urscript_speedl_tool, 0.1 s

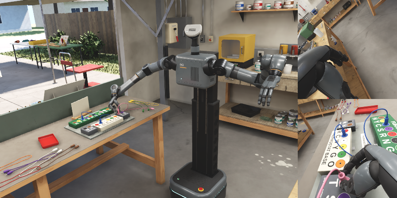R -311 809 2055, 52 69 -50, -79 17 -59, 2, tips 16 33 123, 24 58 125, 6 45 64, -14 43 56. L 615 520 1369, 0 100 0, 67 0 74, 96, tips 17 13 122, 29 -106 123, 6 -107 125, -18 -107 121. Base. Camera 879, -2 33 94, 100 6 0

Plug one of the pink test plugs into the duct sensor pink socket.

speedl(in_tool([0.013, -0.003, -0.015, 0.00, 0.00, 0.00]), a=5) # right
rq_move(255) # right
set_thumb([0.001, 0.010, 0.000]) # right
set_index([0.000, -0.015, -0.005]) # right
set_middle([0.000, 0.000, 0.000]) # right
set_ring([0.000, 0.000, 0.000]) # right
speedl(in_tool([0.000, 0.000, 0.000, 0.00, 0.00, 0.00]), a=5) # left
rq_move(0) # left
set_thumb([0.000, 0.000, 0.000]) # left
set_index([0.000, 0.000, 0.000]) # left
set_middle([0.000, 0.000, 0.000]) # left
set_ring([0.000, 0.000, 0.000]) # left
set_base([0.000, 0.000, 0.00])
